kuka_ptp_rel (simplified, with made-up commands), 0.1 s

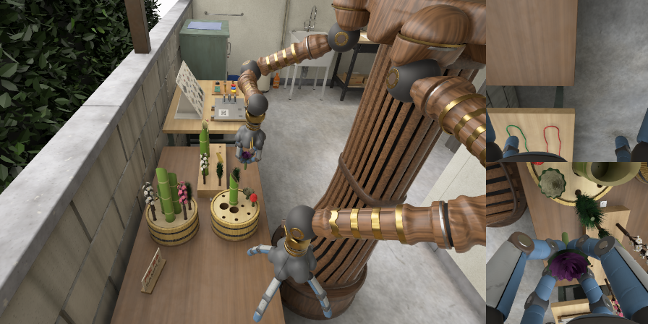R joints 31 63 -101 121 56 -102 141, 493 -28 284, 8 -11 -99, 62 -77 14, 12, tips 0 -16 175, 15 -1 177, 0 15 174, -11 0 178. L joints 88 92 -127 120 71 -57 80, 429 519 227, 0 0 -100, -73 -69 0, 195, tips 0 136 159, 138 0 162, 0 -138 162, -138 0 162. Torso joints 500. Base. Camera 633 910 1004, -11 -78 -62, -99 10 5

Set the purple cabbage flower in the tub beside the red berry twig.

R: PTP_REL {A1 -3.71, A2 -0.84, A3 1.52, A4 -2.31, A5 -0.49, A6 -0.65, A7 2.89}
R: GRIP(0.0)
L: PTP_REL {A1 -0.04, A2 -0.15, A3 -0.11, A4 -0.12, A5 -0.15, A6 0.05, A7 0.02}
SET_torso({t1 1.6})
